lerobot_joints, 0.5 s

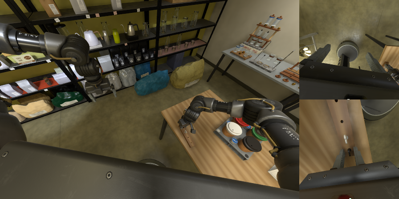R joints 67 26 -106 89 -63 -21 123, 460 -199 35, 0 0 -100, -48 88 0, 28. L joints 116 46 -126 121 -67 7 7, 450 330 312, 0 0 -100, 44 -90 0, 110. Torso joints 888. Base. Camera 124 12 776, 60 9 -80, 15 -99 0
{"right_j1.pos": 66.5, "right_j2.pos": 25.7, "right_j3.pos": -105.8, "right_j4.pos": 89.1, "right_j5.pos": -63.3, "right_j6.pos": -20.7, "right_j7.pos": 122.9, "right_grip.pos": 25, "left_j1.pos": 116.3, "left_j2.pos": 46.2, "left_j3.pos": -125.6, "left_j4.pos": 121.1, "left_j5.pos": -67.1, "left_j6.pos": 7.3, "left_j7.pos": 6.8, "left_grip.pos": 100, "t1.pos": 888.3, "forward.pos": 0.0, "left.pos": 0.0, "turn_left.pos": 0.0}

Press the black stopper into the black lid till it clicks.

{"right_j1.pos": 66.8, "right_j2.pos": 25.8, "right_j3.pos": -105.7, "right_j4.pos": 89.5, "right_j5.pos": -63.6, "right_j6.pos": -20.6, "right_j7.pos": 123.3, "right_grip.pos": 0, "left_j1.pos": 116.3, "left_j2.pos": 46.2, "left_j3.pos": -125.6, "left_j4.pos": 121.1, "left_j5.pos": -67.1, "left_j6.pos": 7.3, "left_j7.pos": 6.8, "left_grip.pos": 100, "t1.pos": 888.4, "forward.pos": 0.0, "left.pos": 0.0, "turn_left.pos": 0.0}
